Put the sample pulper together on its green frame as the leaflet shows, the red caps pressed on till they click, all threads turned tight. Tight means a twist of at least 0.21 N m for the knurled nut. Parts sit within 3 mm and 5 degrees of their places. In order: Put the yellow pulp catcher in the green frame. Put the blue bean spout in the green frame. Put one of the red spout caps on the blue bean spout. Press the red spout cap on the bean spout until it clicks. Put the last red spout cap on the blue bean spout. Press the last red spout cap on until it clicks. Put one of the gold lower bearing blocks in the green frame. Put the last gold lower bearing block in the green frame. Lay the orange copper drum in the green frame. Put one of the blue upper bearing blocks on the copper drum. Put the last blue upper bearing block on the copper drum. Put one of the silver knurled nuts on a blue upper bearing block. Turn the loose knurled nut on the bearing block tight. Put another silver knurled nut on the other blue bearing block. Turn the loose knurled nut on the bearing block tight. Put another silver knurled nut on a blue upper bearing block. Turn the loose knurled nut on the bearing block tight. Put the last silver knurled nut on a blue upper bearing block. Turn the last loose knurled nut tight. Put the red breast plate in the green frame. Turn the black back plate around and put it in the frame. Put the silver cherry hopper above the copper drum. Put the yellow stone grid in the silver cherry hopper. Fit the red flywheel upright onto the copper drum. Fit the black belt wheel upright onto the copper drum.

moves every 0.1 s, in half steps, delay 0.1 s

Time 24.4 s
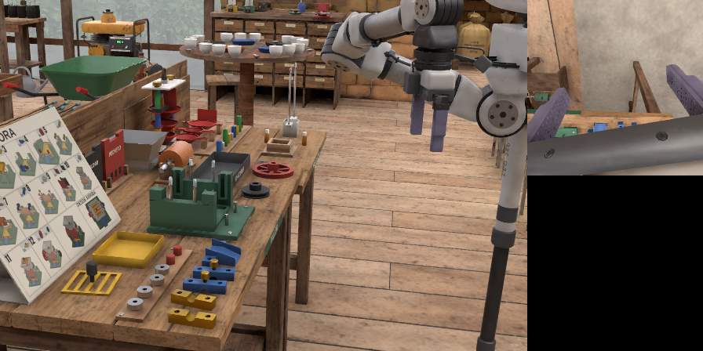C518 R573577547500600501507501400110e546546628

hold
R500494500
R500480500e500482500
R500464500e500464500
R500454500e500454500
R500454500e500454500
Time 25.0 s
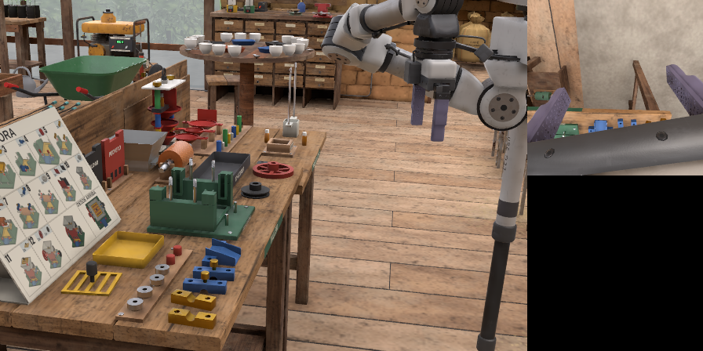C518 R573570547500600501507501400110e546539628

R500458500e500456500
R500472500e499466501
R500488500
hold
hold
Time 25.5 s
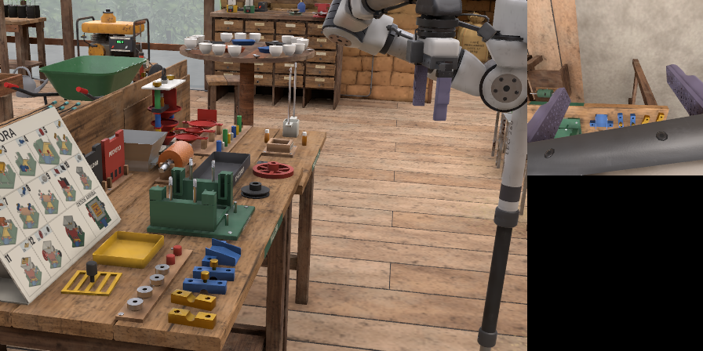C518 R573564547500600501507501400110e546533628

hold
hold
B501500499
B507500496
B519499490
B532498483
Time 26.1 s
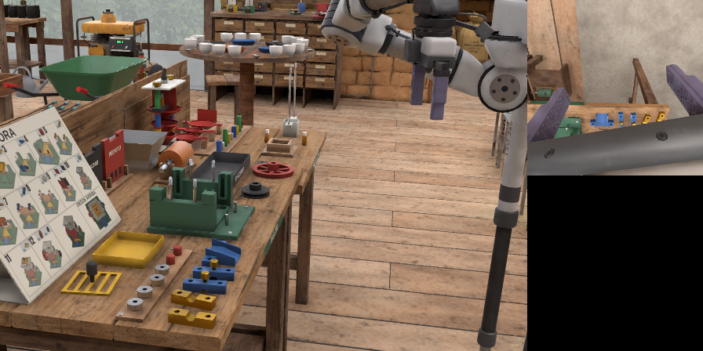C518 R567563550500600501505501400110e542532630

B543497476
B551496471
B558496467
B562496465
B564495464
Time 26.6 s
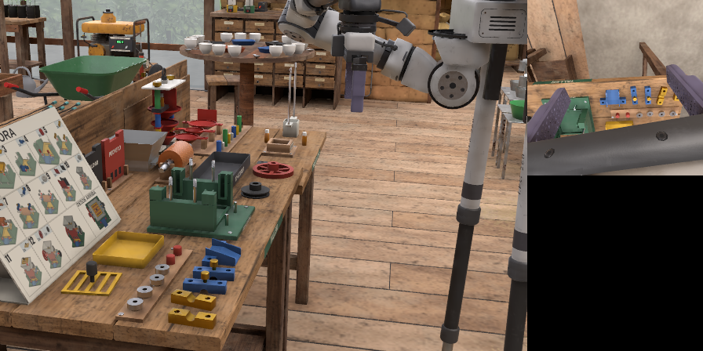C518 R528564565500600501493501400110e515532647

B563495465
B559495466
B552496470
B544497475
B534498481
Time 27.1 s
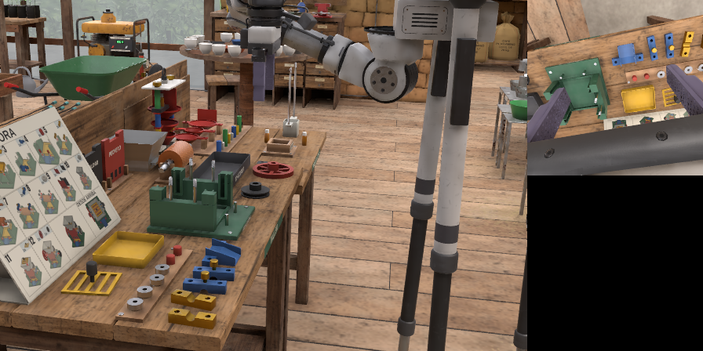C518 R496564584500600501483501401110e489533669

B522499487
B510500494
hold
hold
hold
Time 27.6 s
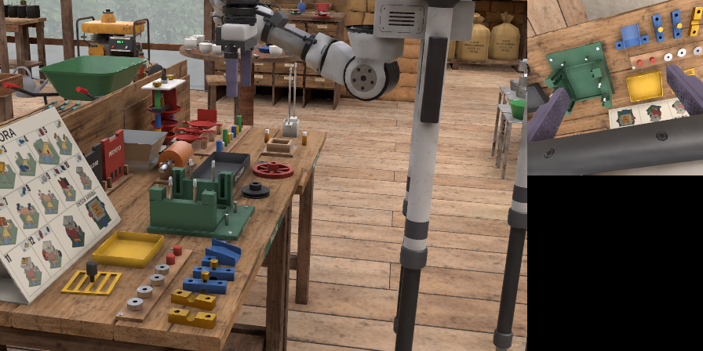C518 R490564588500600501481501402110e484532673

hold
hold
hold
R494490497
R482488493500500500460
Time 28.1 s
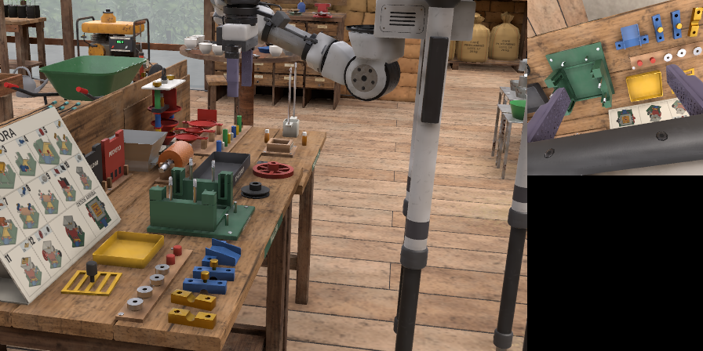C518 R488563588500600501481501402110e484532673

R458514485500500500460
R435546476500500500460e497498491
R421570470e493504487
R418582470e483528480
R418590470499498501460
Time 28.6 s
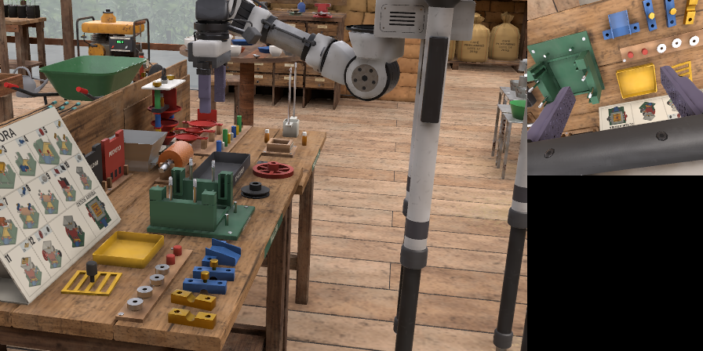C518 R472576582501600501481501402083e482535669

R418594470499498501460
R420594469499500501460
R420594469499500501460
R421594470500500503460
R423596472500500503471
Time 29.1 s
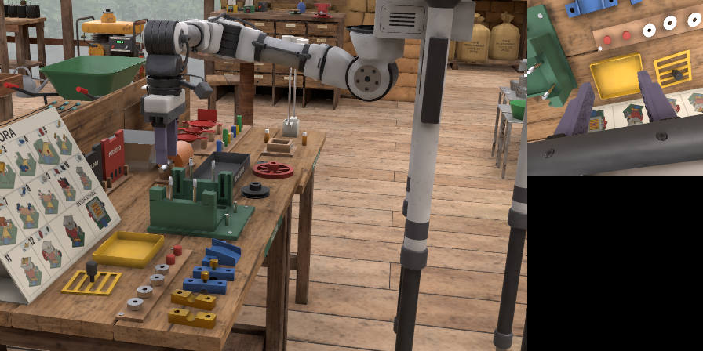C518 R450601574501600501481501402036e476549659

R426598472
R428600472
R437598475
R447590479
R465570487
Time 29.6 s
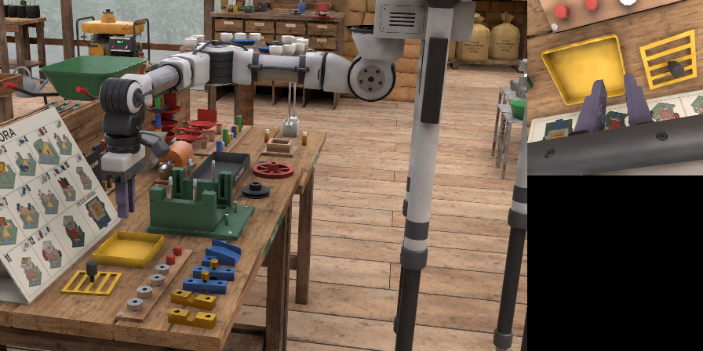C518 R432627567501600501481501402022e473562647

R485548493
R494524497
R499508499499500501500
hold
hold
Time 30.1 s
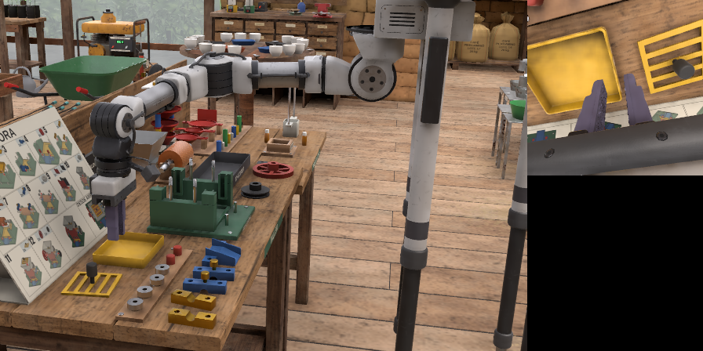C518 R430634566500600500481500402022e473566645

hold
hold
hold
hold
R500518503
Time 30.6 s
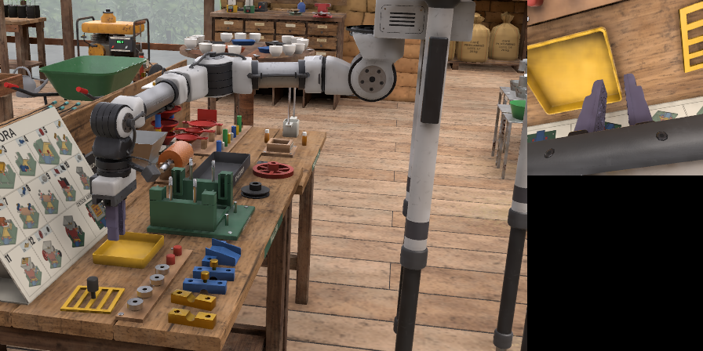C518 R430634566500600500481500402022e473566645

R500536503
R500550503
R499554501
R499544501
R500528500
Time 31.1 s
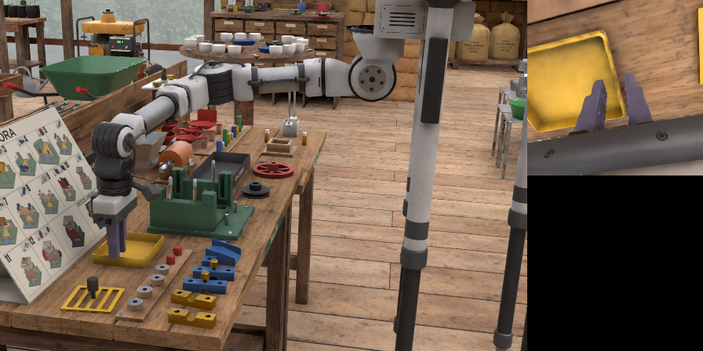C518 R430646567500600500481500402022e473572644

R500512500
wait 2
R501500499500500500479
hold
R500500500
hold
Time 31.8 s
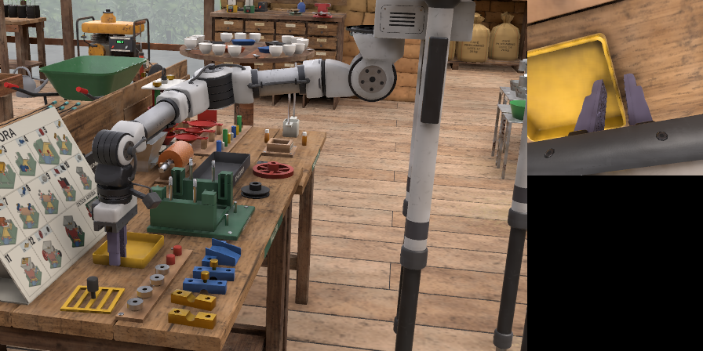C518 R430647567500600500481500402003e473573644

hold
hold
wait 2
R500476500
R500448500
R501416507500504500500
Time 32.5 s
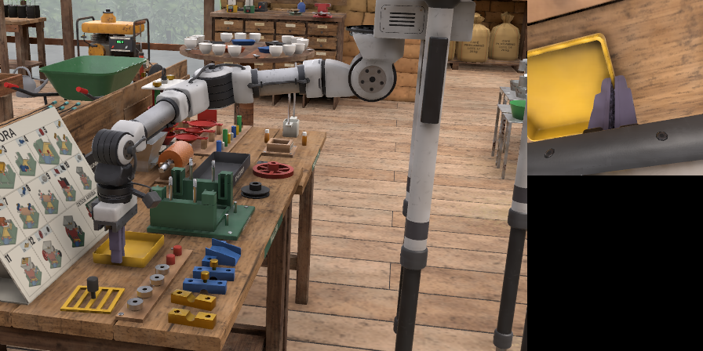C518 R430644567500600500481500402003e473570645

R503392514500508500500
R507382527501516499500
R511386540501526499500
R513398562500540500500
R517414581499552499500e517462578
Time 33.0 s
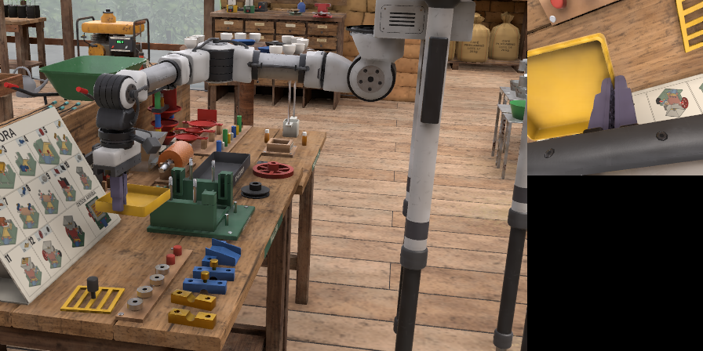C518 R432613576499600500461500408003e474554656

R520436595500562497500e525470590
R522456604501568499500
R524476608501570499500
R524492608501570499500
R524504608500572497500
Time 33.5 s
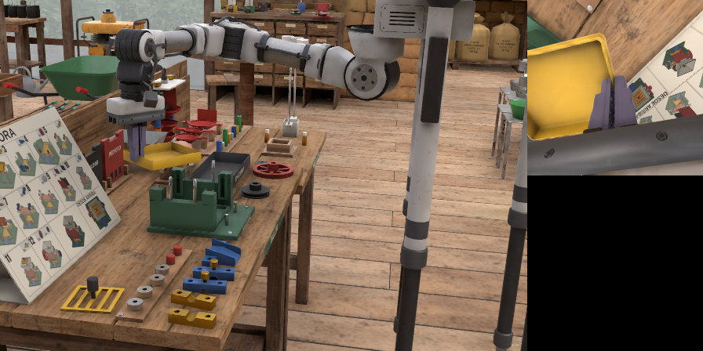C518 R438602601499600500418500443003e484547681

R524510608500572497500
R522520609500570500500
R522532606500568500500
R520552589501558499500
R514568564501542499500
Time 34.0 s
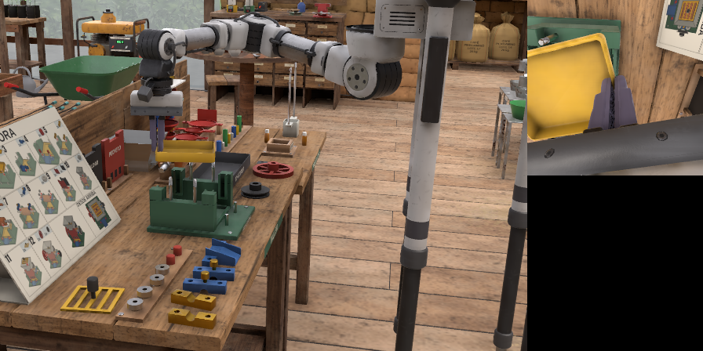C518 R444608630499600500400499505003e499549703

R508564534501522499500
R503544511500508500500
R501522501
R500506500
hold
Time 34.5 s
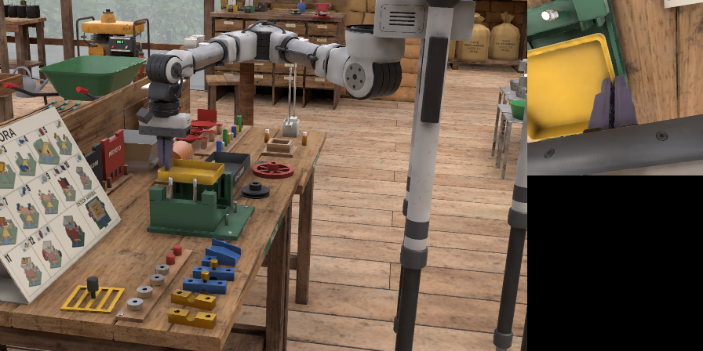C518 R446620636500600500402499520003e501553706

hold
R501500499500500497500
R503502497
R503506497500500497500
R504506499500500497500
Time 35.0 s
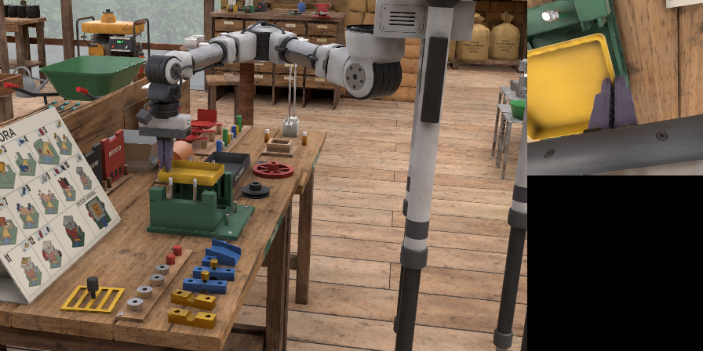C518 R446621636501600500402501520003e501554706

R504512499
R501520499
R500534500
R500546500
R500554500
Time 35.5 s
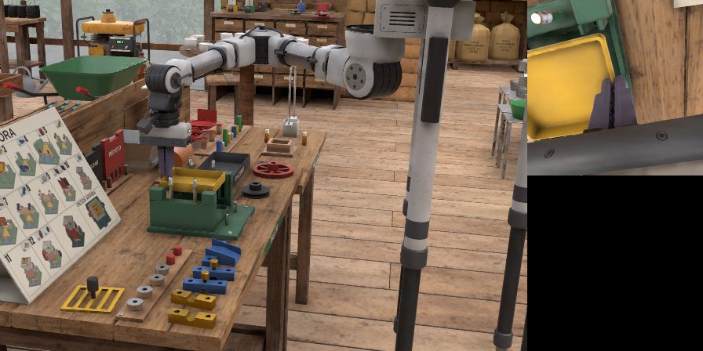C518 R446630635502600501402502520003e500557705

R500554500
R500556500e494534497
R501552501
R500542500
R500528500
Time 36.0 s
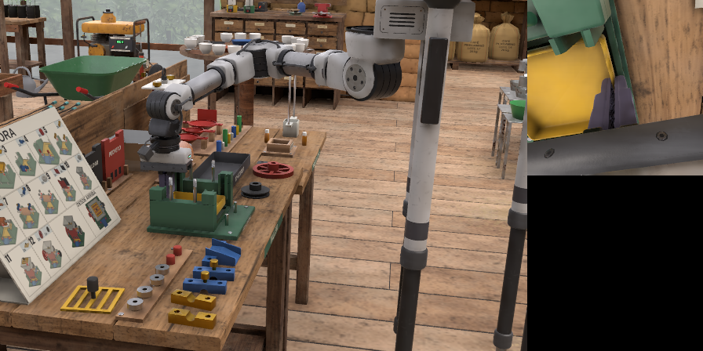C518 R446643636502600501402502520003e499565705

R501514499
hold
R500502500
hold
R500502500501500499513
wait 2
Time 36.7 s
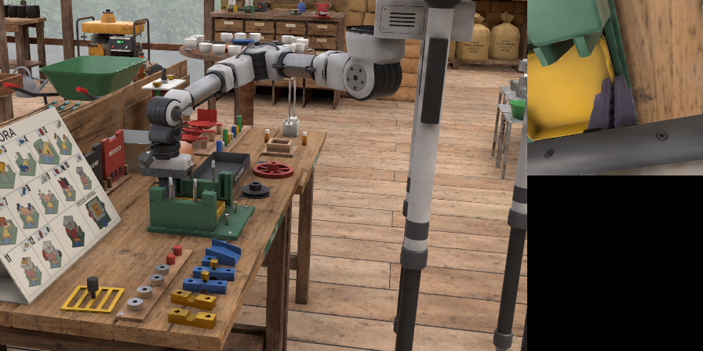C518 R447644635502600501402502520003e499566704

R501504501500500500500
R499498501
R499478501
R500450497500500500540
R507418490500506500540
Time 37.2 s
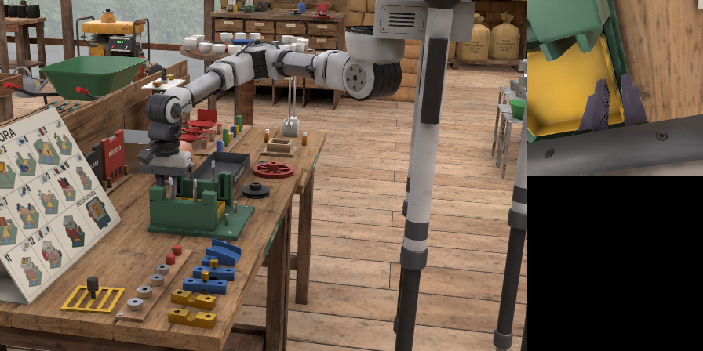C518 R447637635502600501402502520036e499563705

R512396480500516500540
R525396459500532500528
R538408438500546500500
R551430420500560500500
R560452409500572500500e467468454
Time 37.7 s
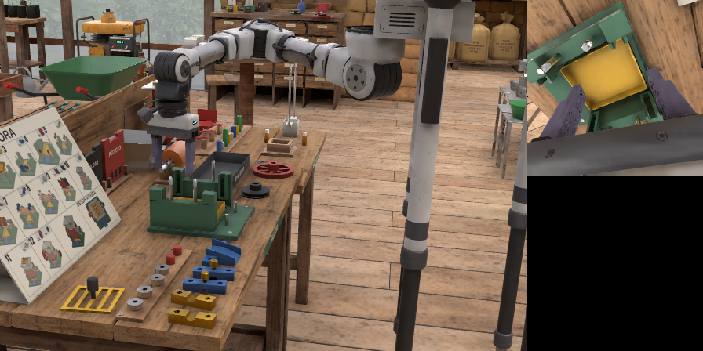C518 R456613620501600501418500558072e497549701

R564474399500578500500
R565490398500580500500
R565502398500580500500
R564512399499580499500
R562530401497578500500
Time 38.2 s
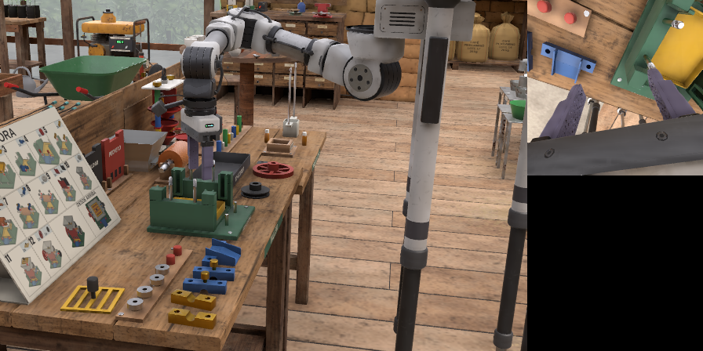C518 R472612595501600501472500596072e486542683

R558546408499574501500
R548566429500558500500
R532580452499540499500
R515570475499522499500
R506548492
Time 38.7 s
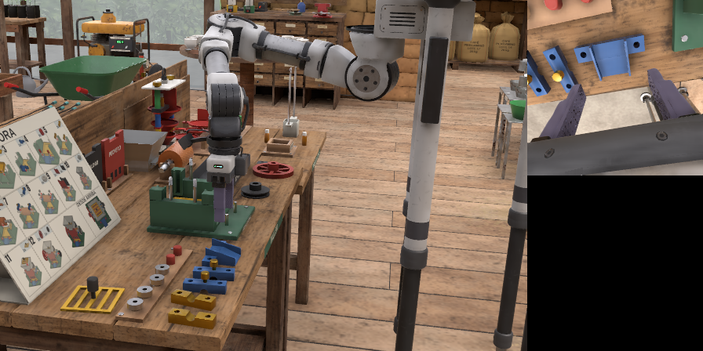C518 R483629578501600500518499598072e477547664

R501522499499502501500
R500506500
hold
hold
R501522499
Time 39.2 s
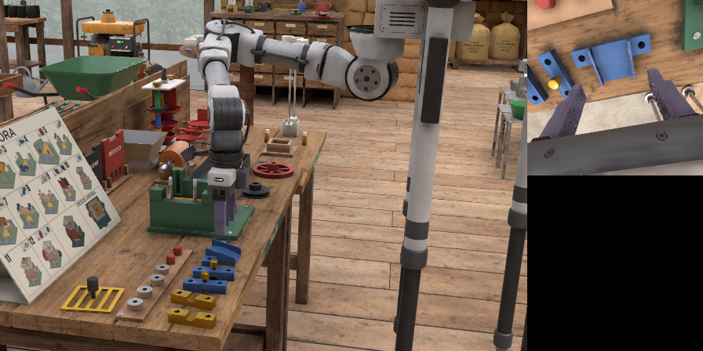C518 R483633578500600500519500598072e477549664

R503546497
R501562499
R500566500
R500554500
R501534499
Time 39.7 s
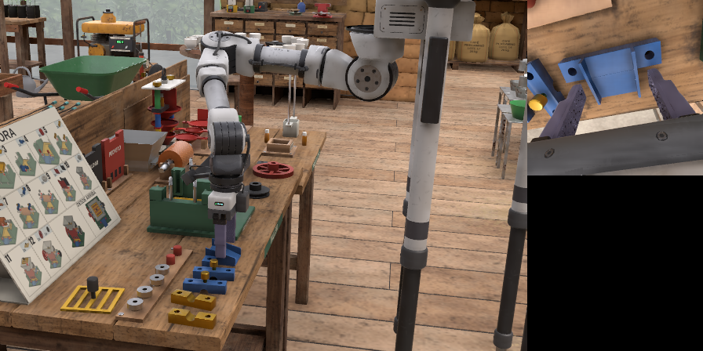C518 R484647578500600500519500598072e475557662

R500516500
hold
hold
R500498500500500500460
R500500500501500499460
R500500500500500500460
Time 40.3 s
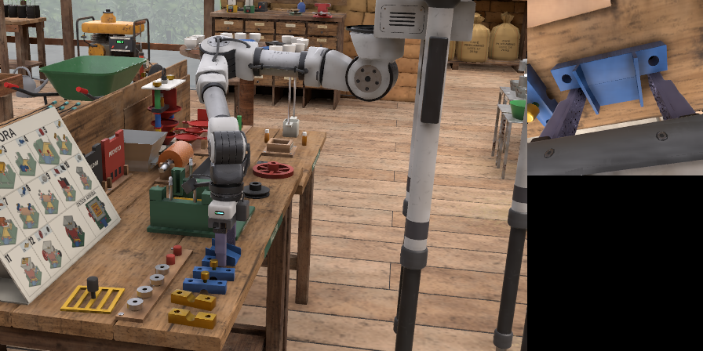C518 R484649578500600500519500598072e475558661

hold
hold
R499500499500500500460
R499500499500500500490
R500500500501500499490
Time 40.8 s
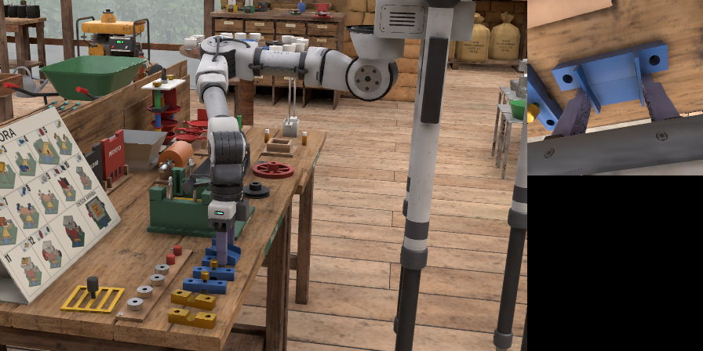C518 R483649577500600500519500598054e475558661

R500500500501500499490
hold
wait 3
R501478501
R501450501
R500416503e508458517
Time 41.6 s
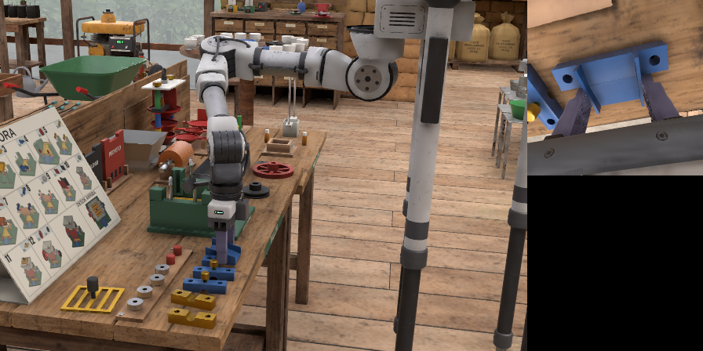C518 R484644578501600500519500598054e475555662

R500394503e511450520
R501392510
R504406516
R505438528
R504470544
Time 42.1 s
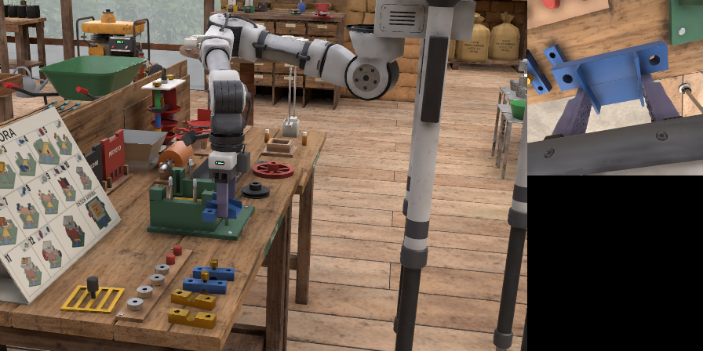C518 R484619581500600500519500598054e480542669

R509490572
R512498599
R515500613
R515500619
R515500613
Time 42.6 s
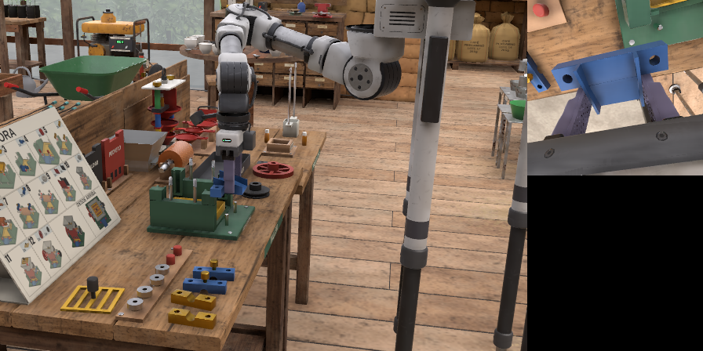C518 R488618608501600500519500598054e495540695

R514502601
R510512577e564510558
R506530552
R504560530501500499500
R501580516
